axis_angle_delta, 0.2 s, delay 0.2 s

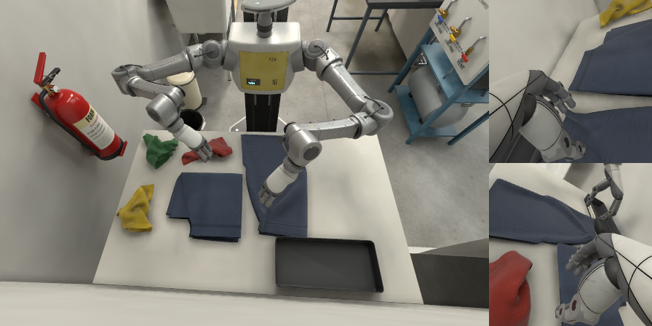R 543 -238 132, 0 0 -100, 47 88 -1, 57, tips 13 15 134, 25 87 136, 7 88 136, -11 88 131. L 703 56 132, 1 -1 -100, -73 68 -1, 57, tips 13 -15 134, 25 -87 136, 7 -88 136, -11 -88 132. Base. Camera 1021 13 919, -48 -7 -87, -8 100 -4

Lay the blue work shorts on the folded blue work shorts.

right position: 0.3 6.6 0.0; rotation: 0.04 -0.02 -1.00 16.4; gripper: 6.9; thumb: -0.1 -0.6 0.0; index: 0.0 0.5 0.0; middle: 0.0 0.6 0.0; ring: 0.0 0.5 0.0
left position: -3.5 4.2 -0.2; rotation: -0.02 0.02 1.00 7.3; gripper: 6.9; thumb: -0.1 0.6 0.0; index: 0.0 -0.6 0.0; middle: 0.0 -0.6 0.0; ring: 0.0 -0.5 0.0
base: 0.0 0.0 0.0
